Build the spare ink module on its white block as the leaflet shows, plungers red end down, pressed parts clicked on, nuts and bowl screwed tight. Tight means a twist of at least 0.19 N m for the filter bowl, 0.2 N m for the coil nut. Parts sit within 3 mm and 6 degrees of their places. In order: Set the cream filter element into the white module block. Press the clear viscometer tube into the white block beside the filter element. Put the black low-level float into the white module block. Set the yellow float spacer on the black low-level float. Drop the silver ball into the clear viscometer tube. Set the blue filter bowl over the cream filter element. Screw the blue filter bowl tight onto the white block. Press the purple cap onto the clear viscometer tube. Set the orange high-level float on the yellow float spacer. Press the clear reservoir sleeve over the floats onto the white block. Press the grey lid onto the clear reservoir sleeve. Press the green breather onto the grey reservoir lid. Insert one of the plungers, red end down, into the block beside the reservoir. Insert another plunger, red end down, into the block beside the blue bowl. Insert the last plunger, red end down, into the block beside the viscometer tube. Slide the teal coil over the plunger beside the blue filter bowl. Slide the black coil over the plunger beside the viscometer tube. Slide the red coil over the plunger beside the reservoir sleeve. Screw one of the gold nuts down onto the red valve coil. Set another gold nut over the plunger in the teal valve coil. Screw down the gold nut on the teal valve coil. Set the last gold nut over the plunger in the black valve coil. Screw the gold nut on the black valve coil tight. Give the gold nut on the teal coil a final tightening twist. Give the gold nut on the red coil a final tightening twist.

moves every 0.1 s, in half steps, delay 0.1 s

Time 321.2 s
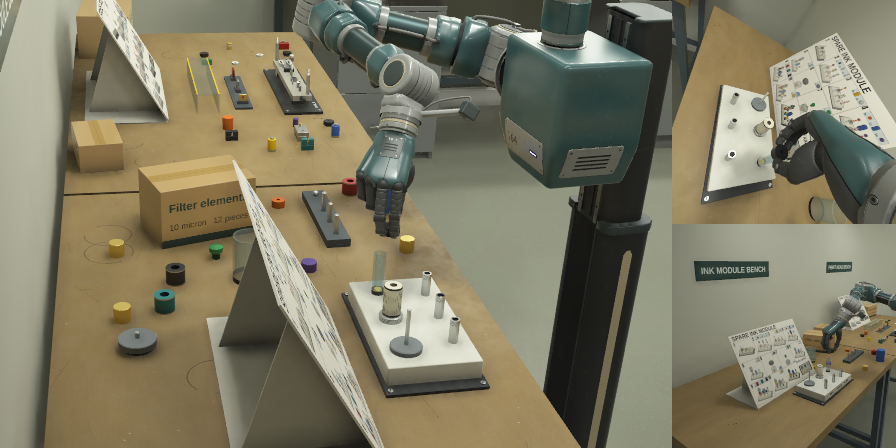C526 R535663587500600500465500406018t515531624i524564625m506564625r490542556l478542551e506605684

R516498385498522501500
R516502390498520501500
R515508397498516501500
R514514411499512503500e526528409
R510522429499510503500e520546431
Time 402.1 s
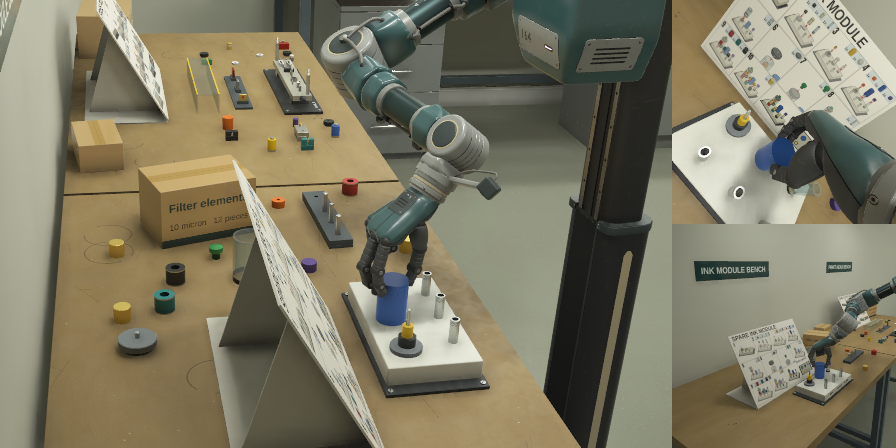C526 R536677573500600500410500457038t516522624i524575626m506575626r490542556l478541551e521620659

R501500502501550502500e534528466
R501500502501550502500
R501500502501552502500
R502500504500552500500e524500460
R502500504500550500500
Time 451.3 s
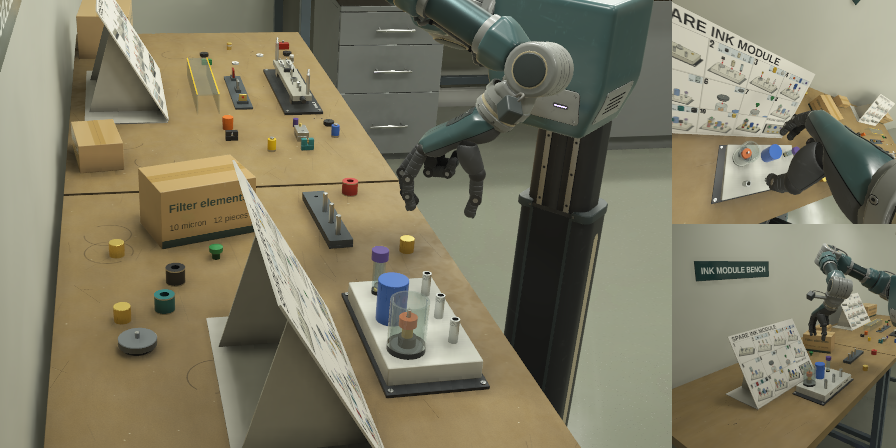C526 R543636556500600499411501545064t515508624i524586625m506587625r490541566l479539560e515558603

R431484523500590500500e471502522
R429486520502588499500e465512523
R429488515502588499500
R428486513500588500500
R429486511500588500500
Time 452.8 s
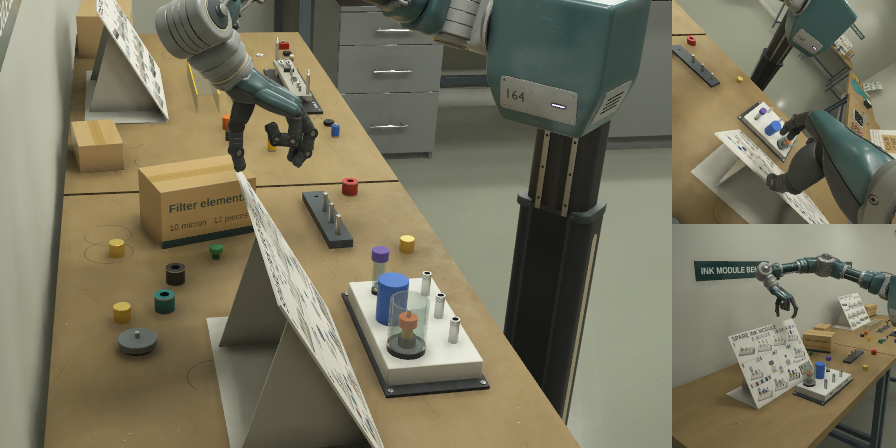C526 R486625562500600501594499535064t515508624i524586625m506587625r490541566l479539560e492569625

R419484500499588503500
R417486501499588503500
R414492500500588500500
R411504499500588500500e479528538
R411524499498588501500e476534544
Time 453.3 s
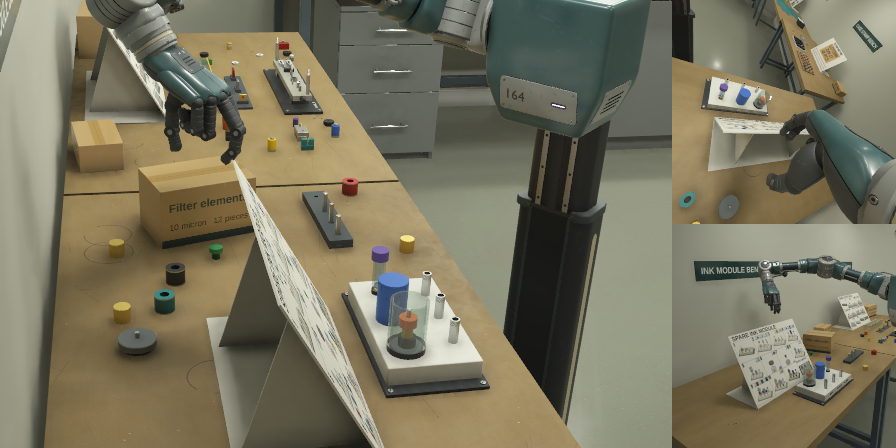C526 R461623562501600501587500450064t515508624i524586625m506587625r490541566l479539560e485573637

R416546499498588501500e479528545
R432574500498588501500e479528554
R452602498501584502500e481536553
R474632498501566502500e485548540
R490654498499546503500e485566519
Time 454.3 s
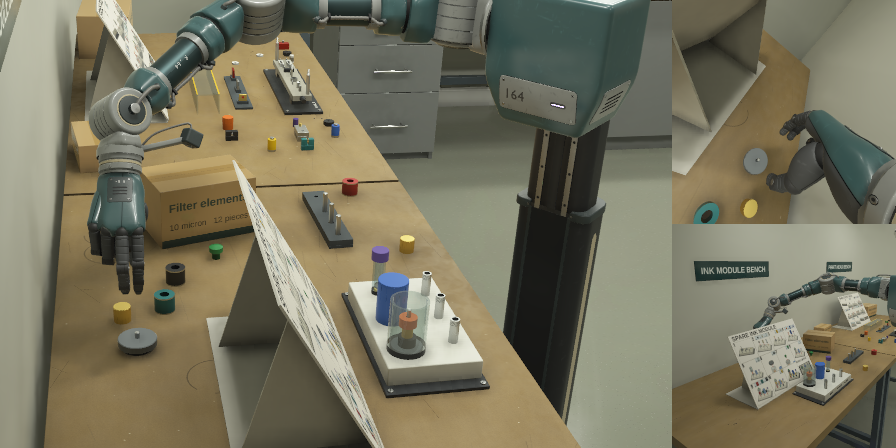C526 R441672562501600500513500401064t515508624i524586625m506587625r490541566l479539560e479594649

hold
hold
hold
R504498500
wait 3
R504534500
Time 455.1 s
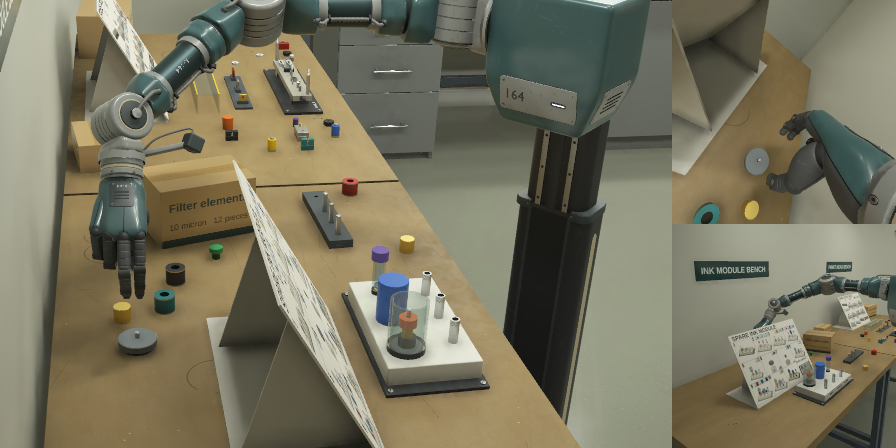C526 R442672561500600500513500401064t515508624i524586625m506587625r490541566l479539560e479594649

R504566500
R505572502
R503546501
R504520503
hold
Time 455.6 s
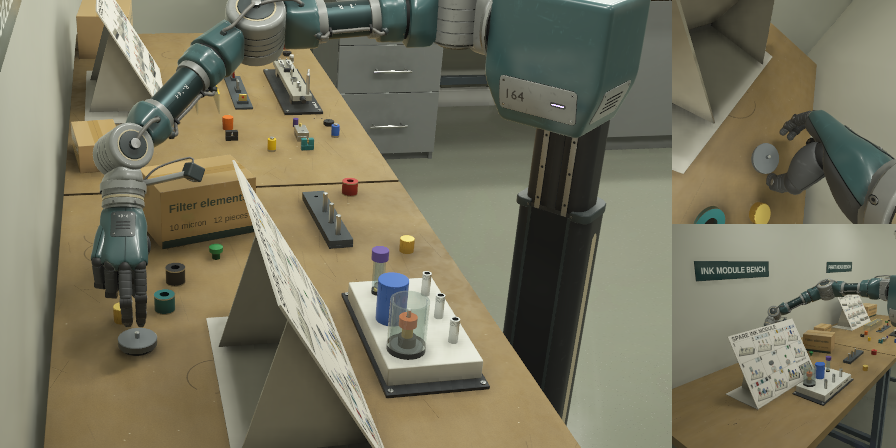C526 R442685561500600500513500401064t515508624i524586625m506587625r490541566l479539560e479602646

hold
hold
hold
R504508498
R504520498
R505534497
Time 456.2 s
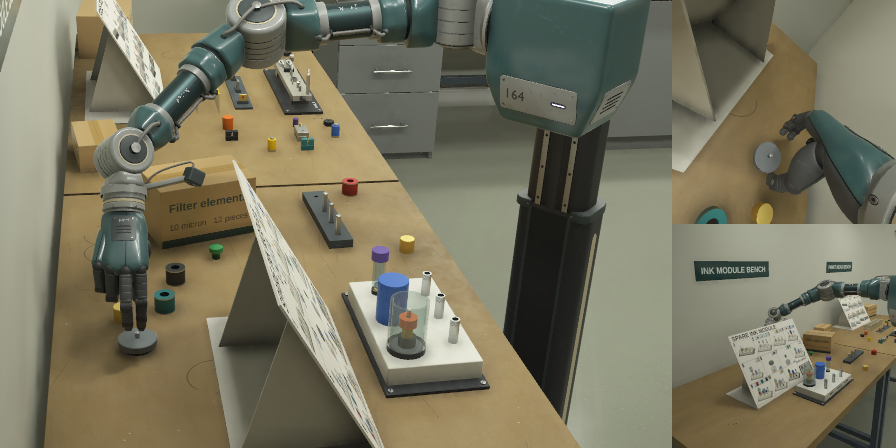C526 R442686561500600500513500401064t515508624i524586625m506587625r490541566l479539560e479603646

R503538496
R504538498
R504532500t500504500i500497500m500497500
R504522500t500506500i500495500m500495500
R504514503i500495500m500495500
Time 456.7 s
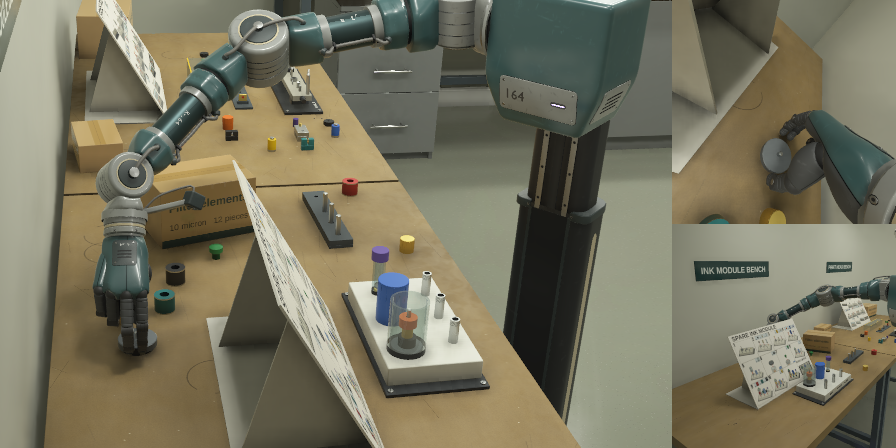C526 R442695561500600500513500401063t515508624i524586625m506586625r490541566l479539560e481610642

Rt500505500i500495500m500495500
R503500501t500504500i500495500m500495500
Rt500503500i500498500m500499500
Rt501512499i499496499m500496499r500500498l500500498
Rt501520497i499492499m500493498r500500497l501500497
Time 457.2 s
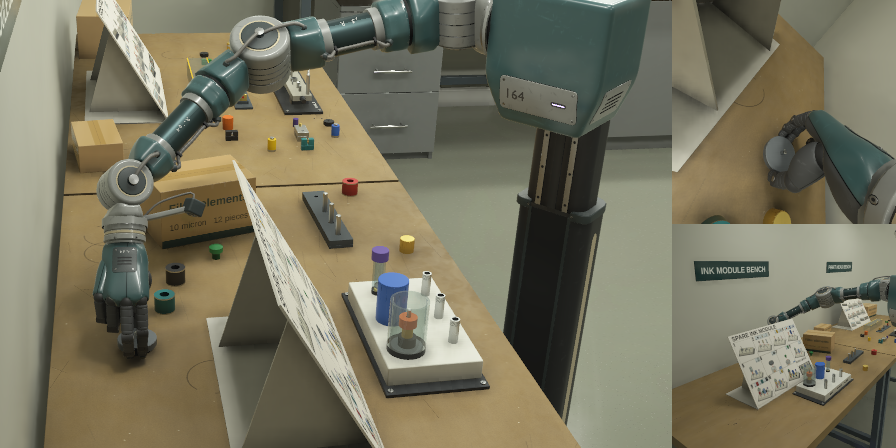C526 R442697561500600500513500401052t515514624i524580625m506580625r490541566l479539559e482612641

Rt502522497i499490499m500491498
R505496502t501522496i499488499m500489498r500500497l501501497
R505484502m500488498r500500497
R503468501l500500498
R503442501r499500497l500500498
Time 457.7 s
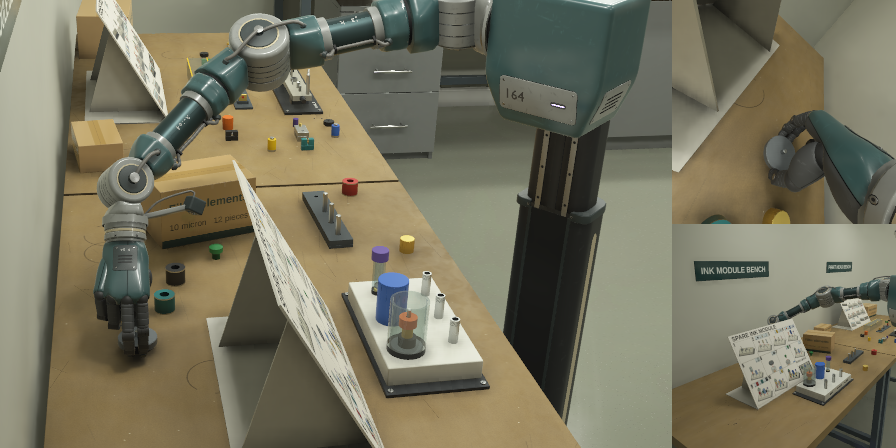C526 R442696561500600500513500401049t515515624i524580625m506580625r491541561l479540555e481611642

R504418503
R504390500t502522496r500500497l500501498
R504374500
R504364500
R504362503r500501498l500501498
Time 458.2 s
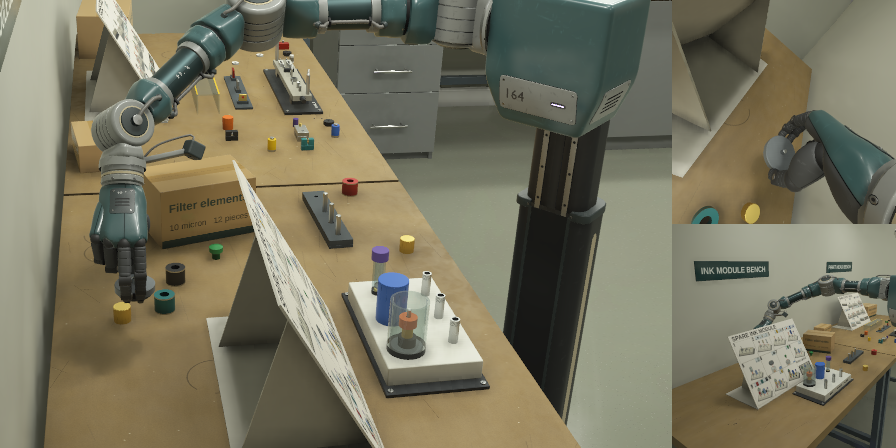C526 R442671561500600500513500401049t515515624i524580625m506580625r490540558l479541553e479596648

R505360502
R507360501500496500500
R515362499500490500500r499501499e512440501
R529366498500486500500
R559380496500482500500
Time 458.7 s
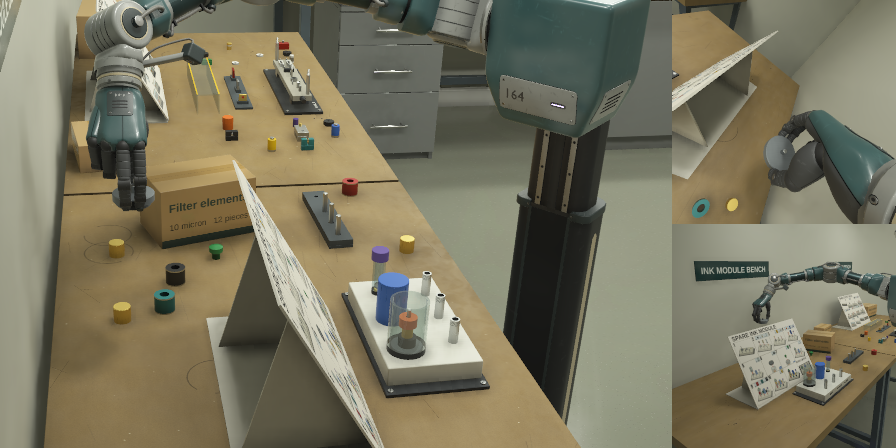C526 R443636561500600499517499401049t515515624i524580625m506580625r490542556l478542551e480579653

R589404493502478499500
R615440491502476499500
R630474490500476500500
R637502489500476500500
R638516488499474498500
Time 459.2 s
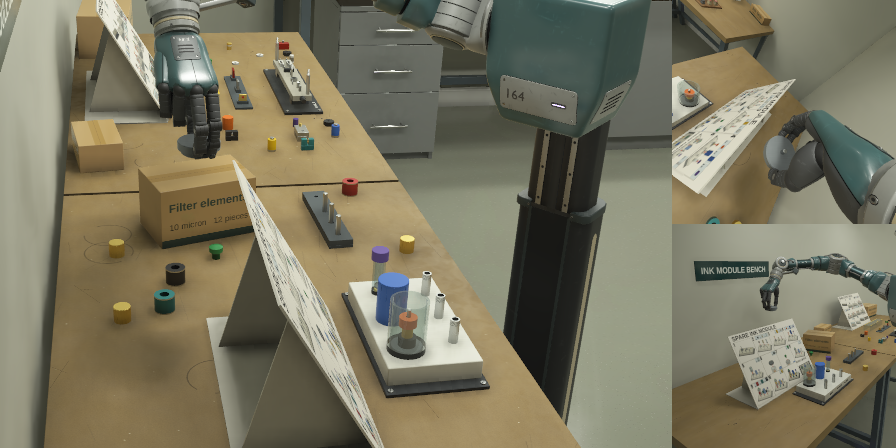C526 R469619559499600500536500407049t515515624i524580625m506580625r490542556l478542551e483567657

R640522487499472498500
R638524488499472498500e505490484
R638524488500474500500
R638524488500476500500
R637532489500476500500
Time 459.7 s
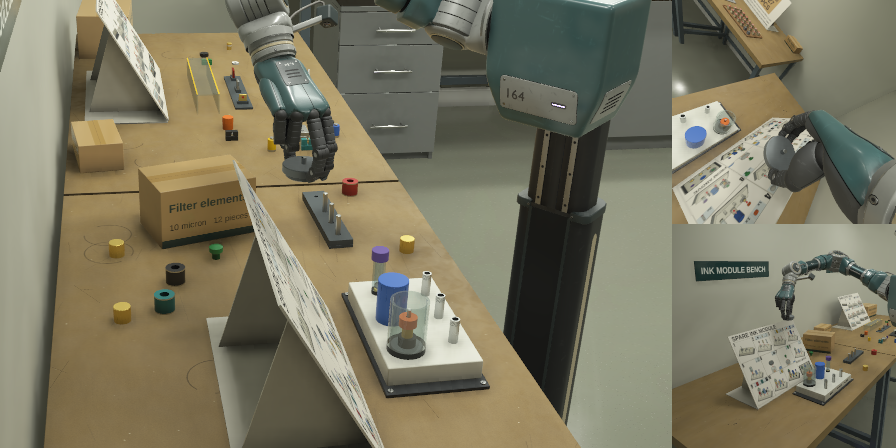C526 R504625555500600499557500418049t515515624i524580625m506580625r490542556l478542551e484564655

R630542490499478498500
R617562490499480498500
R600580492499482498500
R576592494500488500500
R552592495500492500500
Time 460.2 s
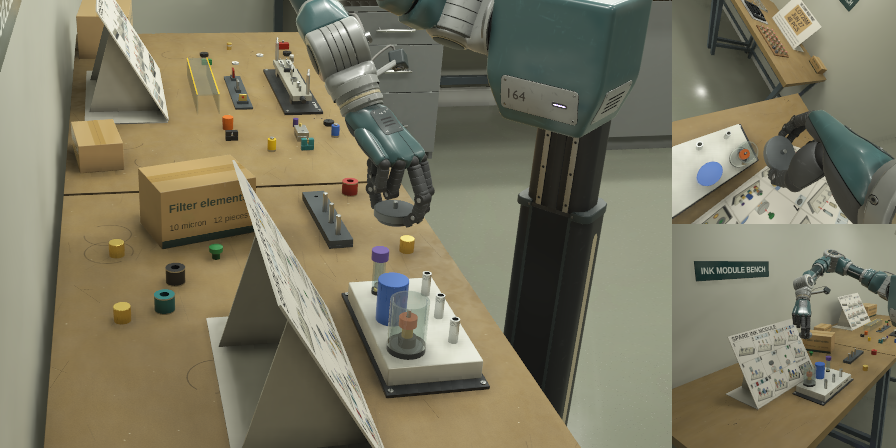C526 R533640553500600499571499430049t515515624i524580625m506580625r490542556l478542551e487564642

R531584499
R518576500
R509564500
R504552500
R503536501
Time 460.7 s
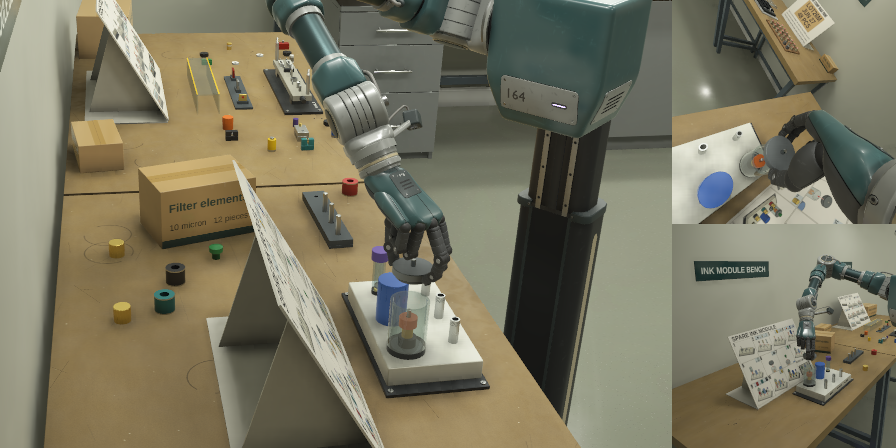C526 R539660552501600500573499431049t515515624i524580625m506580625r490542556l478542551e488571631

R503524501
R503512501
hold
hold
hold
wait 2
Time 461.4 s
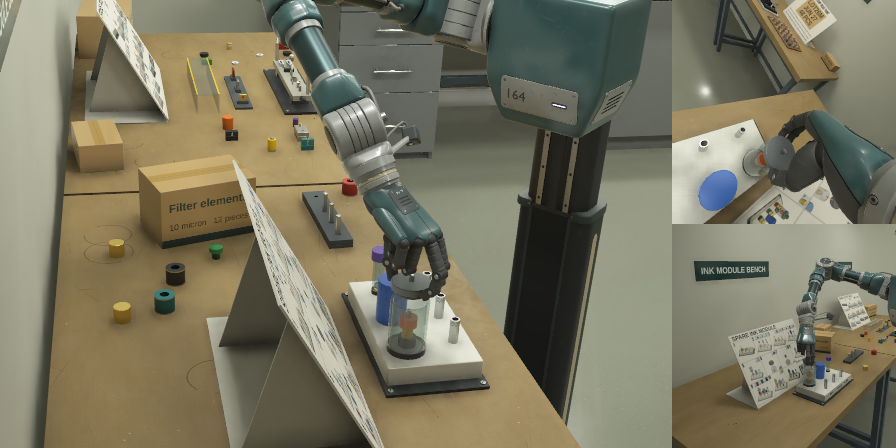C526 R539665552500600499573499431049t515515624i524580625m506580625r490542556l478542551e488573629

hold
R504502500
R503506501
R504510503
R504512503
R505512504
R504510503
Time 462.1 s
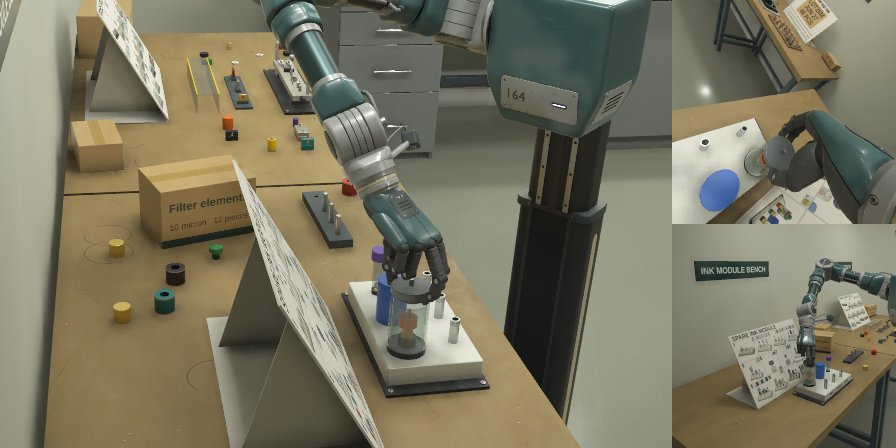C526 R539667553500600499573499431049t515515624i524580625m506580625r490542556l478542551e488575629

R503508501
R504508500
R504508500
R504508500
R503508501
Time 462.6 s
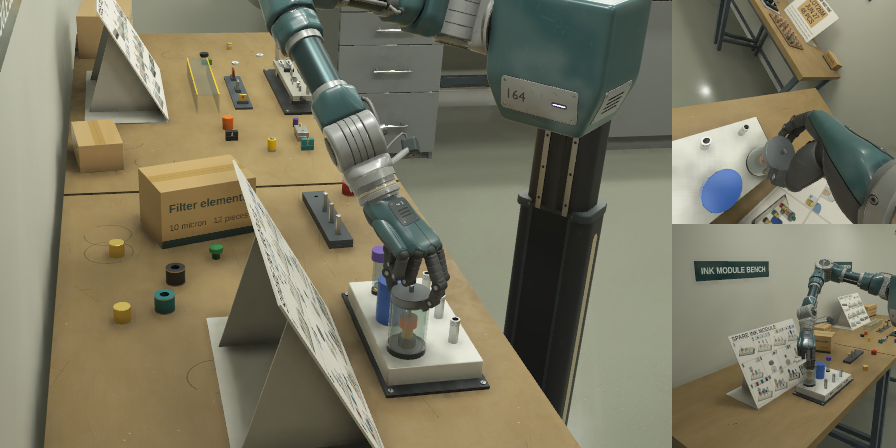C526 R539669553500600499573499431049t515515624i524580625m506580625r490542556l478542551e488575628

R503508501
R503510501
R503500501
R503498501
hold
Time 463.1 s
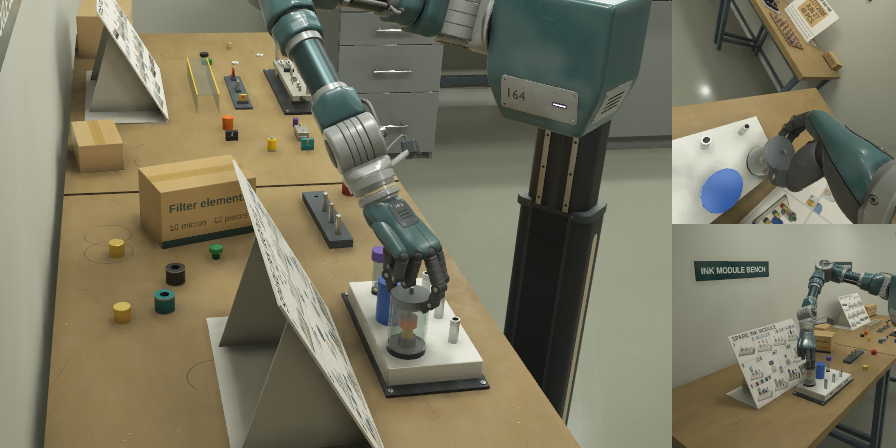C526 R539670553500600499573499431049t515515624i524580625m506579625r490542556l478542551e488576628

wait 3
R503504501
R503506501t502532492i498483497m500484496r500501500
R503510501t503538489i498480497m500482495
R503512501t503539488i498479496m500480494
R503516501
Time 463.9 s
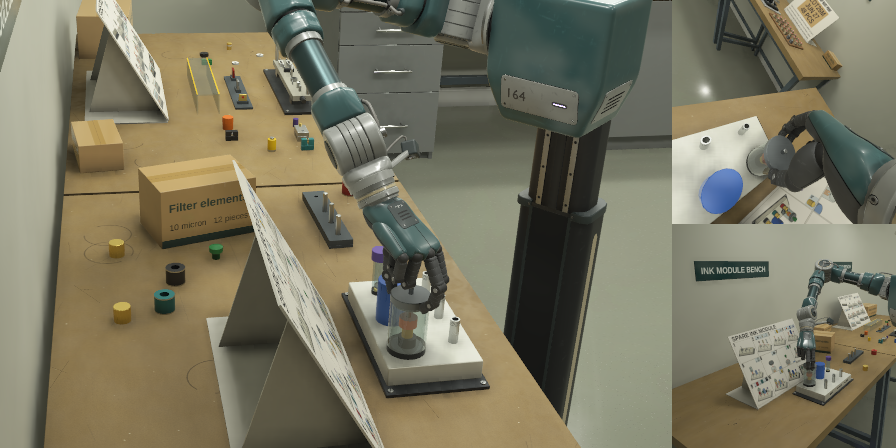C526 R539670552500600499573499431048t515516624i525579625m506579625r490543556l478542551e488576627

R503518501t503539488i497479496
R501520502
R503522501
hold
hold
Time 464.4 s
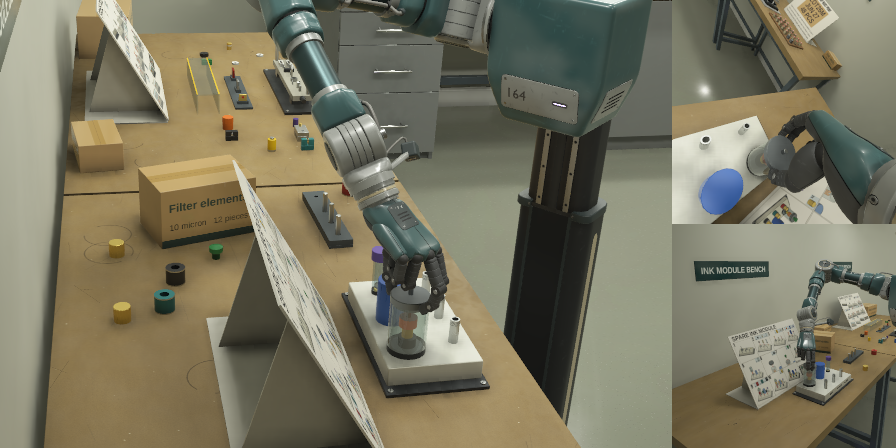C526 R539671552500600499573499431048t515515624i524578625m506578625r490543556l478542551e488577627

R501514502t502531493i498485498m500486497
R502506504t501511499i499495500m500495500
R501504502t500499500i500501500m500501500
R501502502t500499500i500501500
Rt500499500i500502500m500502500
R504496503t500498500i500502500m500502500
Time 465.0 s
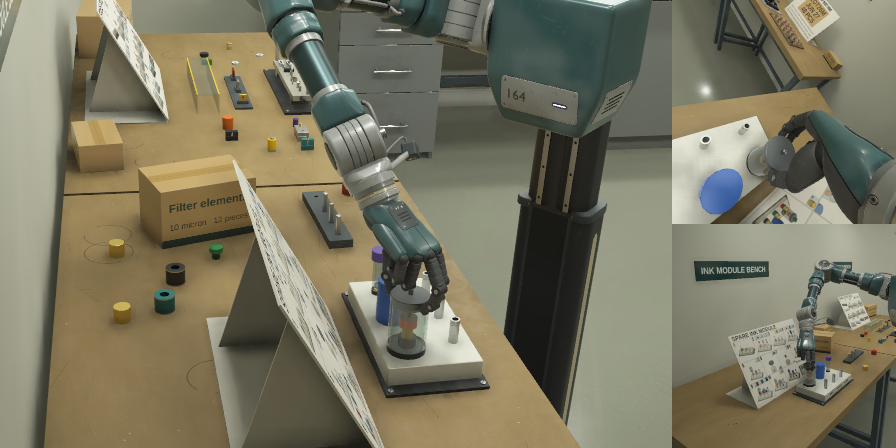C526 R539671552501600499573499431053t515512624i525580625m506580625r490543556l478542551e488577627

R504484503t500494500i500505500m500505500r500499501l500499501
R501470506t500494500i499506500m500508500r500497503
R493452522t500496500i499504500m500505500r500498506l501498505
R481444542t500505500i499496500m500496500r500499509l501498508
R460458573t500511500i500489500m500488500
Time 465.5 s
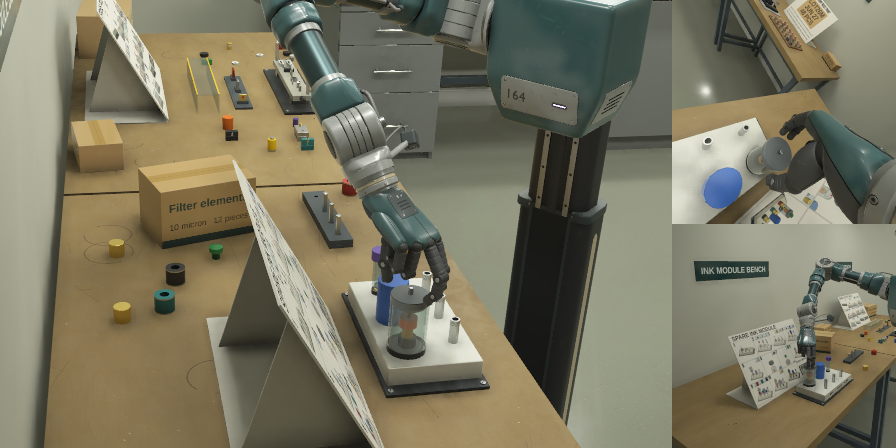C526 R538665554500600499573499431065t515507624i524587626m506588625r490540559l478540553e487573631

R442486601t500513500i500488500m500488500
R435510616t500511500i500488500m500488500e462542642
R435526616t500508500i500495500m500495500e468582653
R431536613t500502500i500495500m500495500e482602663
R425538610t500503500m500497500e504592656
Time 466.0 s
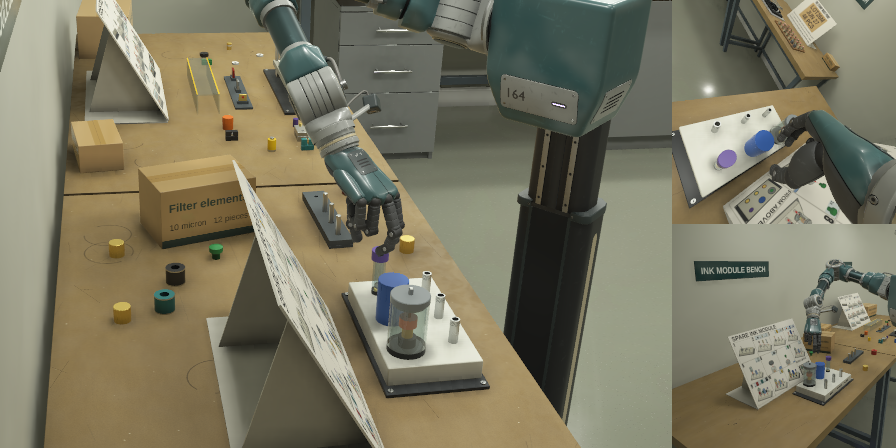C526 R524662579501600499573498431035t515522624i524571626m506572625r490540566l479539559e479578663

R416536606t501507498i500494499m500496499r500500499l500500499
R413534600t500501500i500499500m500499500r501500500l501500500
R407534594503500501500t501508498i500496499m500496499r500500499l500500499
R403534590t499498501i500502500m500501501r500500501l500500501
R396534585
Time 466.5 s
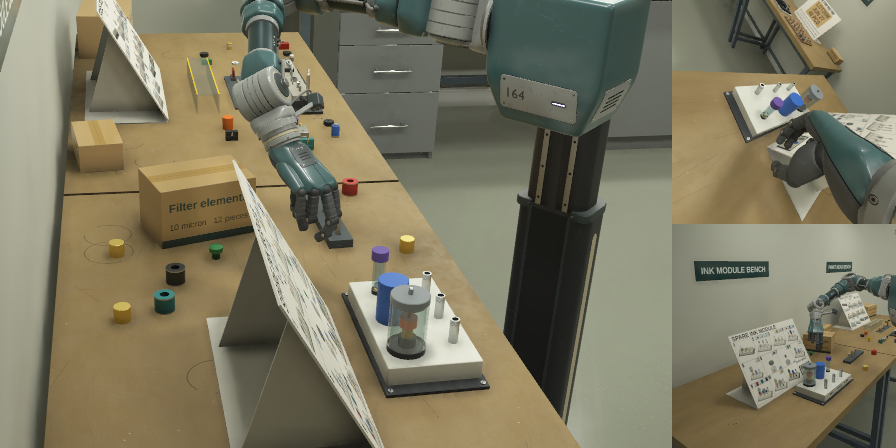C526 R502671606501600499573499431026t515527624i524567625m506568625r490540566l479539559e484595696

R394534581m500502501
R395532579501500502500t500498500
R401532573
R416530563
R431526550
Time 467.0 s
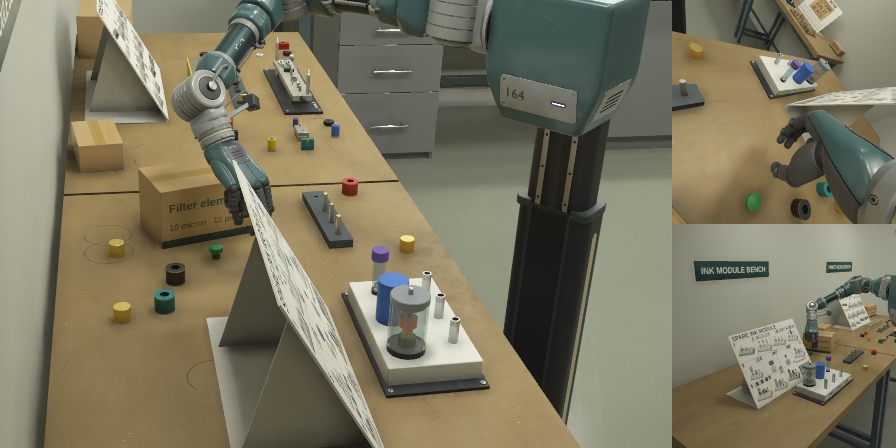C526 R472681628501600499572499431029t515525624i524569625m506569625r490540567l479539560e489598706

R454522533
R475518518
R492510506501500502500
R499502503
hold
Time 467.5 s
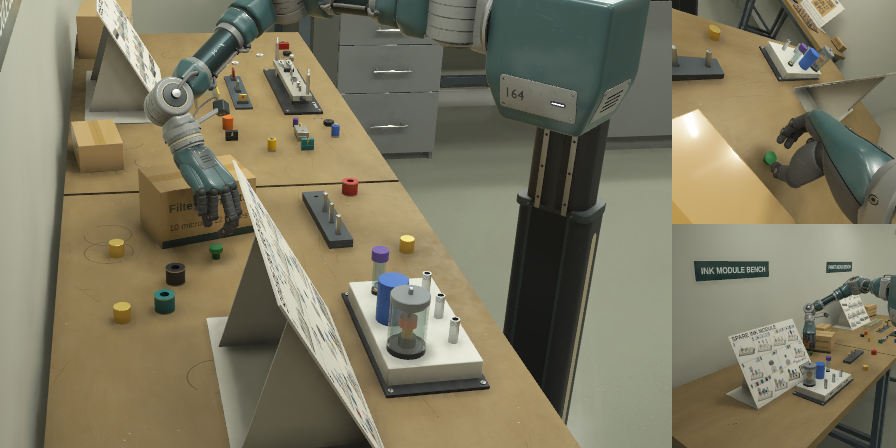C526 R463686635500600500573500431029t515525624i524569625m506569625r490540567l479539560e488599704

hold
hold
R502512499
R501524497
R501534497
R501538497t500502500i500498500m500497500
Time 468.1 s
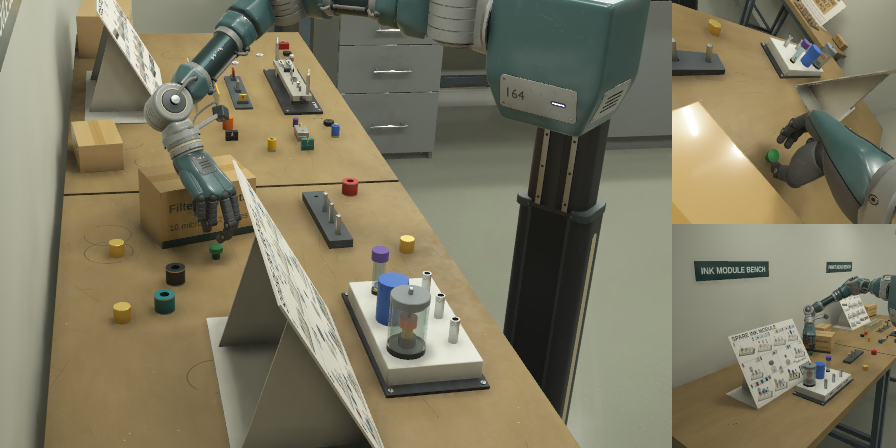C526 R463690634500600500573500431029t515525624i524569625m506569625r490540567l479539560e487599701

R503532501t500504500i500493500m500495500
R504522500t500504500i500491500m500495500
Rt500504500i500496500m500494500
R503502501t500504500i500496500m500495500
Rt501506498i499498499m500497498r500500499l500500499
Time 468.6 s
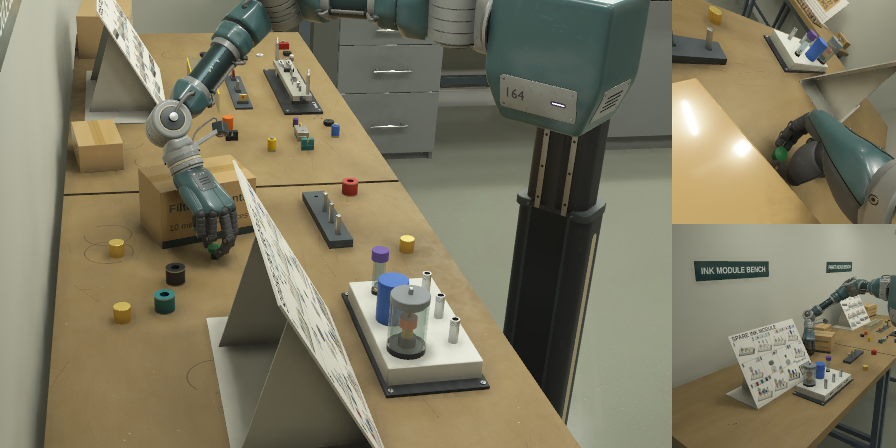C526 R463695634500600500573500431019t515528624i524562625m506563626r490540567l479539560e486600699

Rt501512496i499495498m500495497r500500497l501500497
Rt502518494i499493497m500493496
Ri499492497r500500497l501501497
R504496500t501517495i499491497m499491496r500500497l501500497
R504482500r500500497l501500498
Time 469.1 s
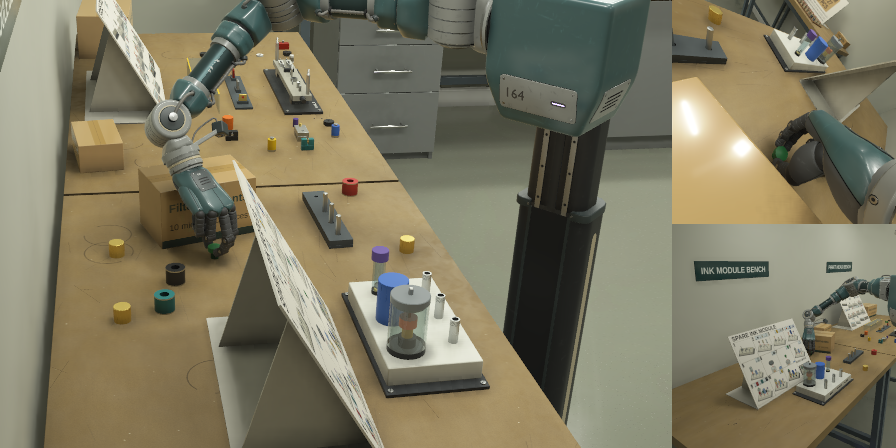C526 R463695634500600500572500431016t515530623i524561625m507562625r490540563l479539556e486600699

R510466497t501518495r500500497l500500498
R523448488r500500497l500500498
R542436473t501518494i498491497l500500498
R570432452r500501497l500501498
R593438437500498500500
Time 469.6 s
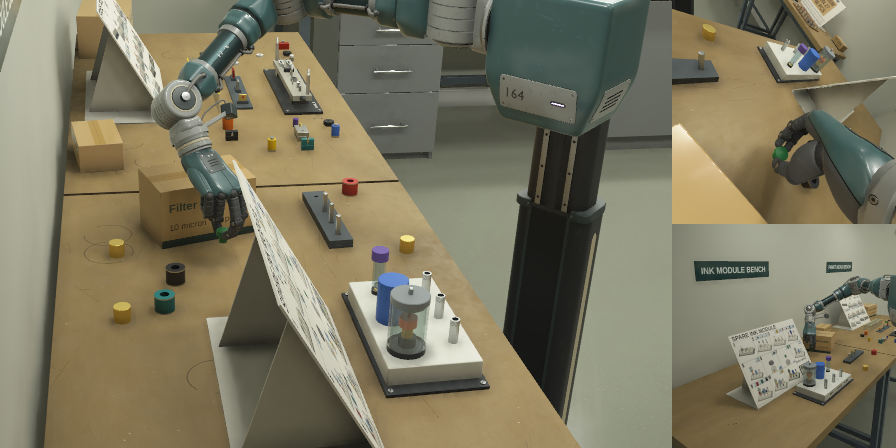C526 R468684630500600500572500431015t515531624i524560625m505562625r490540559l479539553e488599704

R607450425500496500500
R612460420500496500500
R613466418500496500500r499501499l500501499
R612466416499496498500
R607468412499496498500
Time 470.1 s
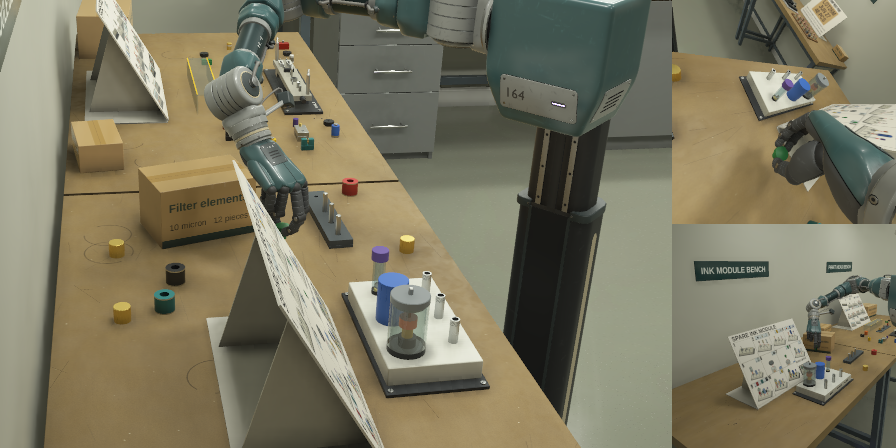C526 R495673611499600500575501433015t516531624i524561625m505562625r490541557l478541551e487597701

R602468405500496500500r500502499
R596468399500496500500
R593466394499496498500e475448371
R585466392499496498500
R574466393498496501500
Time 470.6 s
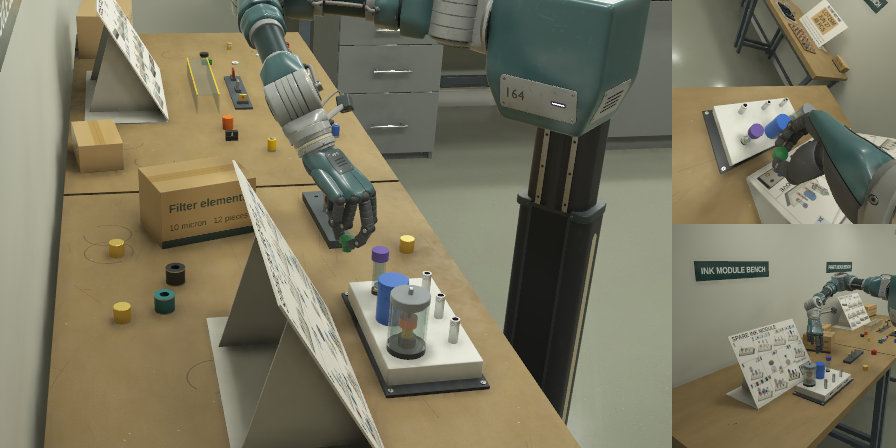C526 R520665585500600501577500437015t516531624i524561625m505562625r490543556l478541551e479593676

R567472401
R559474410
R551480421499498498500
R543486432
R534492445
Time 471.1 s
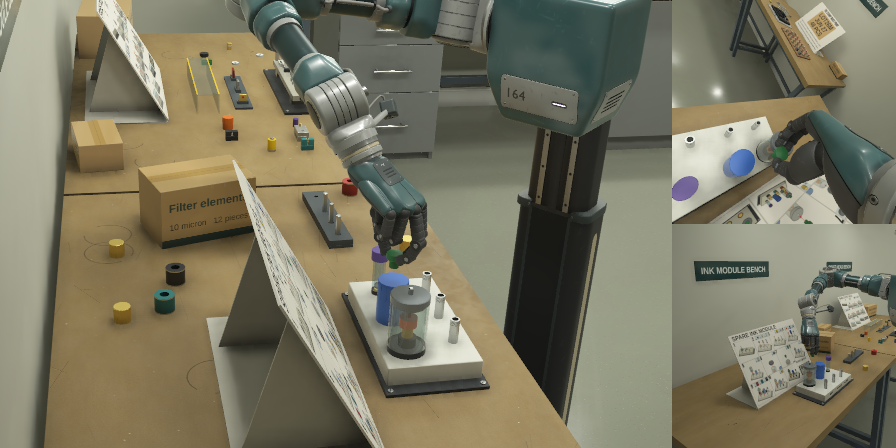C526 R536658559500600501579500439015t516531624i524561625m505562625r490543556l478541551e481585642

R528498458498500501500
R520504474
R512508485
R506506494
hold
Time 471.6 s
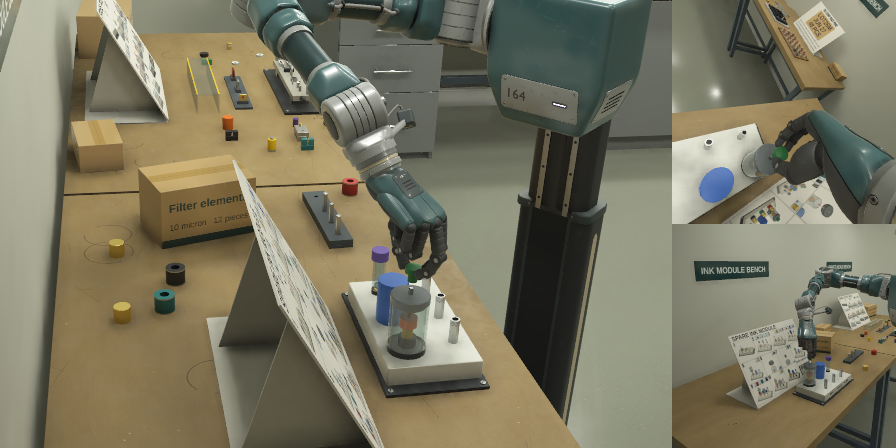C526 R540659553500600500579500439015t516531624i524561625m505562625r490543556l478541551e483585634

R503500501
Rt500518494
hold
hold
hold
R503502501
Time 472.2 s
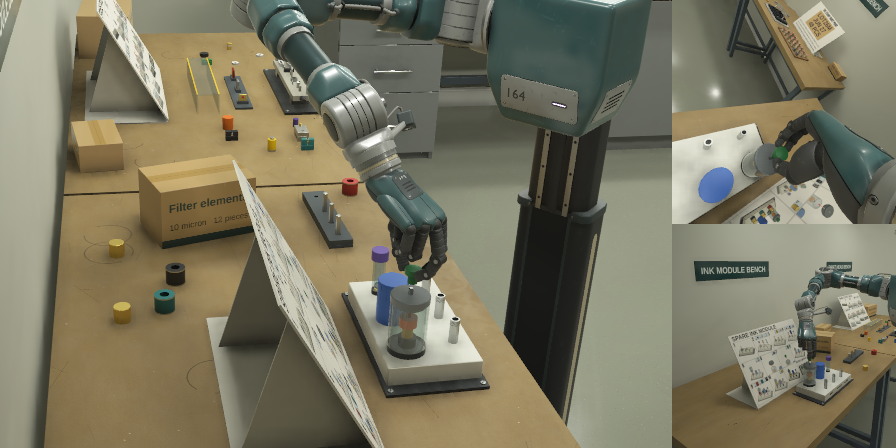C526 R540659553500600500579500439015t515531624i524561625m505562625r490543556l478541551e483585634

R501506502504500498500
R501510502
R503510501503500496500
R503510501
R503508501
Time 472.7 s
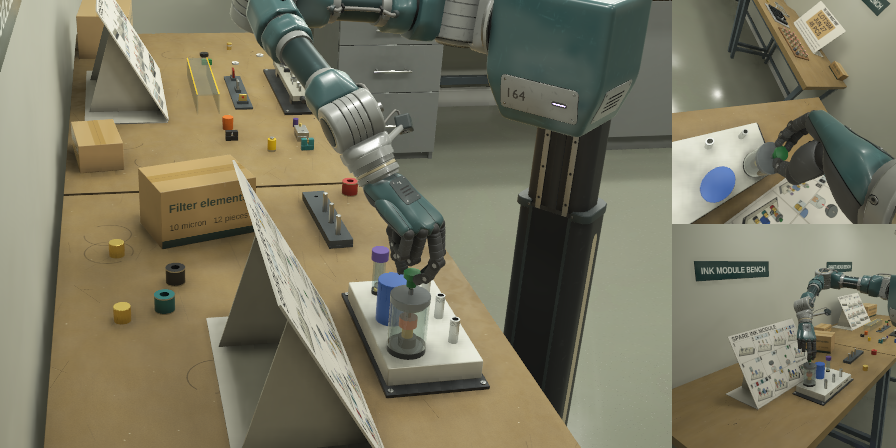C526 R540661553502600502579500439015t515531624i524561625m505562625r490543556l478541551e483587634

R503508501
R503508501
R503508501
R503508501
R503508501
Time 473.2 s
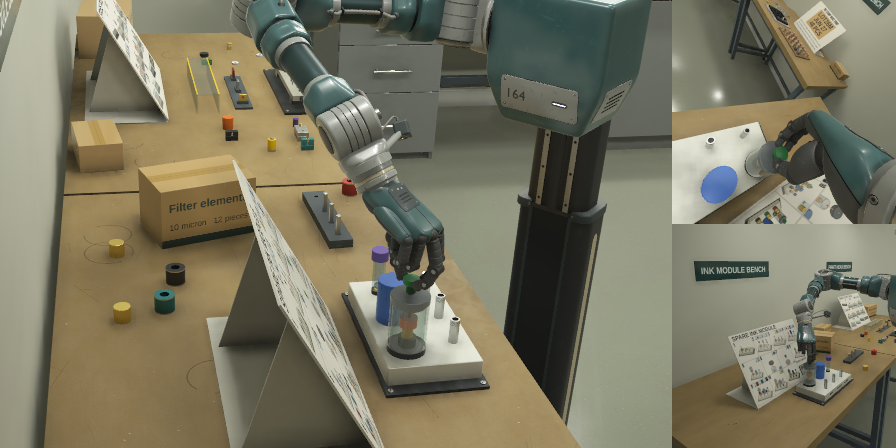C526 R539663553502600502579499439015t515531624i524561625m505562625r490543556l478541551e483588633

R503508501
R503500501
hold
hold
hold
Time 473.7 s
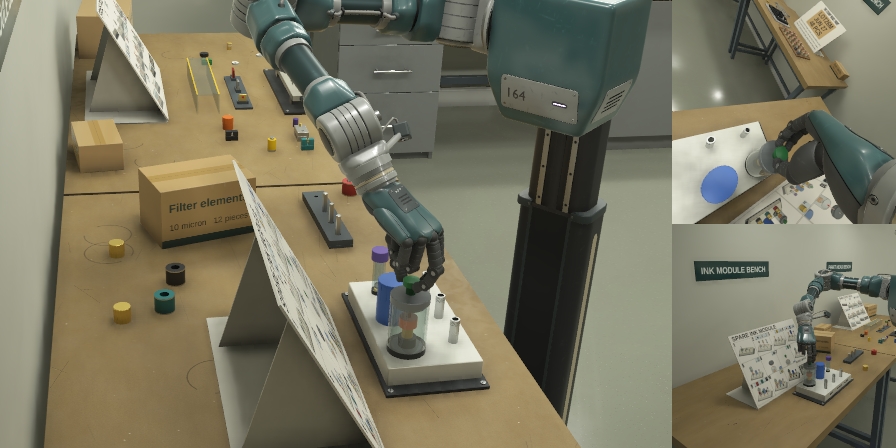C526 R539664553502600502579499439015t515531624i524561625m505562625r490543556l478541551e483588633

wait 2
R503502501
R503506501t502527489i497485495m500486495
R503510501t503532485i496483493m500484493
R503512501t503534485i496481493m500483493
R503516501501500502500t503534484
R502518499
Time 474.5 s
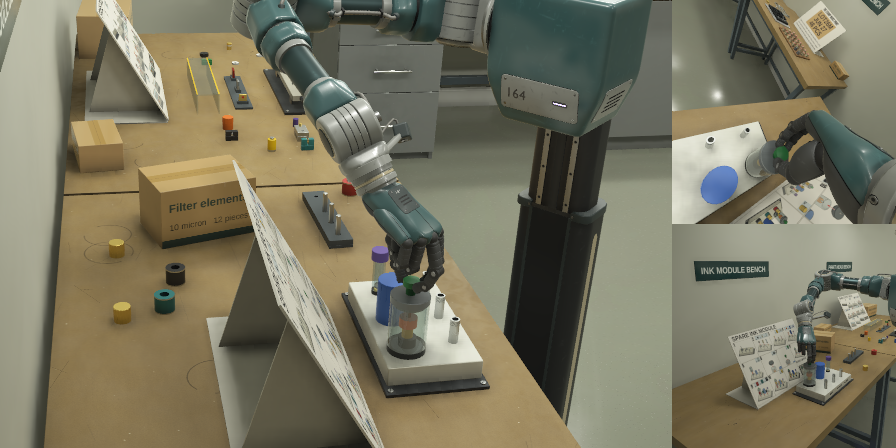C526 R540664553502600501579499439015t515532623i523560625m506562625r490543556l478541551e483589633

R502520499
R501522502
Rt505534484i498482493m499482492
R501522502
hold
hold
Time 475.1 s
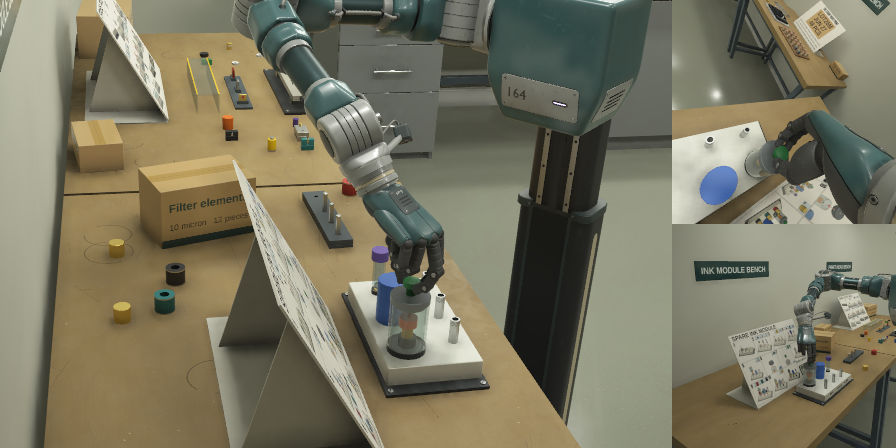C526 R540664553502600501579499438014t516532623i525559625m506562625r490543556l478541551e483589633

R503514501t503526489i497487495m499487494
R504506503t501509498i499496499m500495499
R503502501t500499500i500501500m500501500
R501502502t500499500
R502500504t500499500i500502500m500502500
R504498503t500499500i500502500m500502500
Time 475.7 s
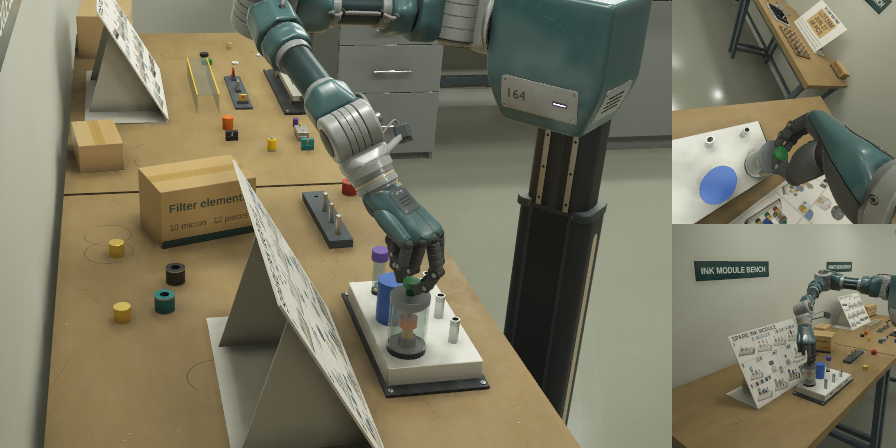C526 R539664552502600502579500439018t516529624i525561625m506563625r490543556l478541551e483589633

R504492503t500496500i500506500m500505500r500499501l500499501
R503484501t499496500i499507500m500505500r500500503l501498503
R504472500t499497500i499505500r500499504l500498505
R504466500i499502500m500501500r500497505
R504470500r500498506l500500502
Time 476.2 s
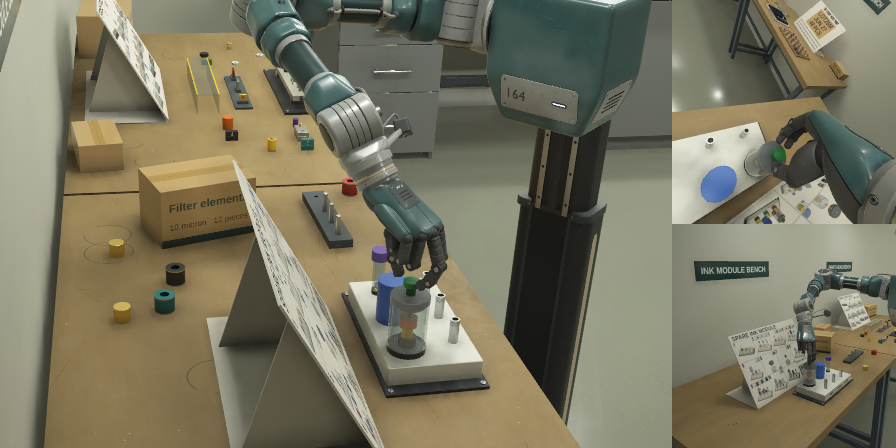C526 R539661553502600502579500439028t515525624i525568625m506569625r490543559l479539554e483587634

R503480501r500500504l501500502
R503490501r500501503
Rr500500502
Rl500500502
hold
Rl500500502
